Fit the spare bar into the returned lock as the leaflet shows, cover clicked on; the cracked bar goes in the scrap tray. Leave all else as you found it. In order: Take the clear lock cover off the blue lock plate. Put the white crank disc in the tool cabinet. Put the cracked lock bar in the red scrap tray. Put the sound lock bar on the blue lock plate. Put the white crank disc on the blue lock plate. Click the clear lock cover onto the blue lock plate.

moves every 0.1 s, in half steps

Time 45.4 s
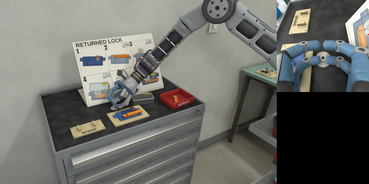C529 R471623450433558453452514586002t518489629i518507628m482513631r482487631e571521446

R504470495503500501500
R518454479508500502500i500497499
R534450458513500502500
R547462441518500504500t500499501i500501501m500493496r500507496
R551484435518500504500t500497502i500504502m500496498r500504498
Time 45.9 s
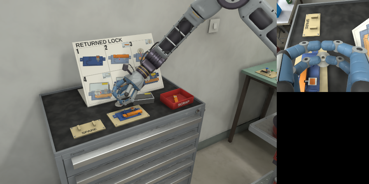C529 R479613440431561460452503587000t518490628i518505628m482513631r482488631e578508438

R541506450513500502500
R523518471t500500499i500499500m500493496r500507496
R510518490t500503499i500496498m500490495r500510495
Rt500503499
R500500500t500502499
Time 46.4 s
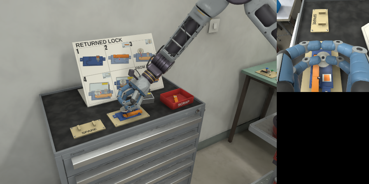C529 R483616435431562462452500588000t518491628i518505627m482513631r482488631e581504434

hold
hold
Rt500497502i500504502m500496498r500504498
R500500500497500504500
R502500503494498510500t500498501i500502501m500494497r500505497
R503502505494500510500t500502498i500497498m500491495r500508495
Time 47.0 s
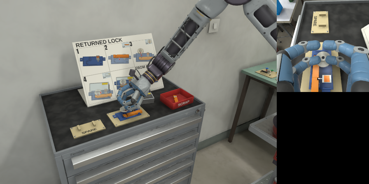C529 R483615435429558460451500587003t518488630i518507629m482513631r482488631e580505435

R502504503497500506500t500503498i500495497m500490494r500510494
R500506500i500496498
R500510500
R500512500
R500512500t500497502i500504502m500496498r500504498
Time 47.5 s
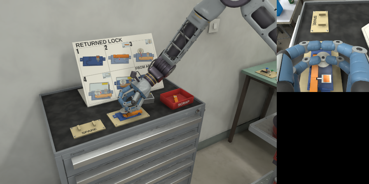C529 R483618435428556459451500587000t518490628i518504627m482513631r482488631e579506436

R500508500
R500506500t500499501i500502501m500494497r500505497
R500506500t500502498i500497498m500491495r500509495
Rt500503498i500496498m500490495r500510495
hold
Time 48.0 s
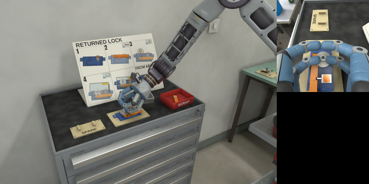C529 R483619435428556459451500587000t518490628i518505627m482513631r482487631e578507437

hold
R500498500t500499502i500502502m500493497r500507497
Rt500487512i500516512m500507508r500492508
R500498500t500472517i500535518m500523512r500477512
Rt500466514i500539515m500530512r500470512
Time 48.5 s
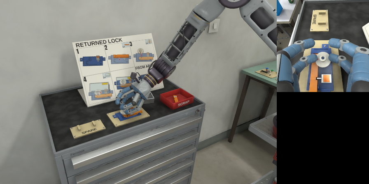C529 R483619435428556459451500587040t518471643i518527643m482525641r482474641e578507437

Ri500528508m500527508r500473508
R500498500
R501486502
R504474507500502500500i500501500
R516466525501506497500m500501500
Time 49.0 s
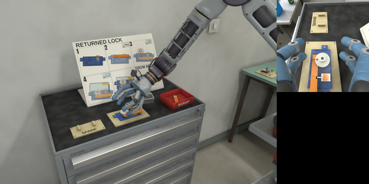C529 R484615436428556460452500588077t518453646i518547647m482546647r482453646e580505436

R533468546503510496500
R550474568502516495500
R558484582503522494500
R562492589504524491500
R561502588504524491500
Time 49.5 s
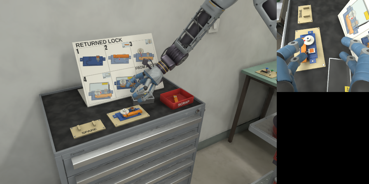C529 R498610456425561474467500595077t518453646i518547647m482546647r482453646e591498440

R554512580502520492500
R545520564502516495500
R528526542
R514526522502504499500
R505518509
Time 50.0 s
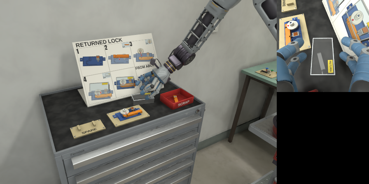C529 R507616469425564482477500597077t518453646i518547647m482546647r482453646e595498446

R503506501
hold
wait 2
R494506497499500498500t500504499i500497499m500497499r500504499
R488514495499502498500t500507494i500493495m500493494r500507494
R488524495t500510490i500491491m500490490r500510490
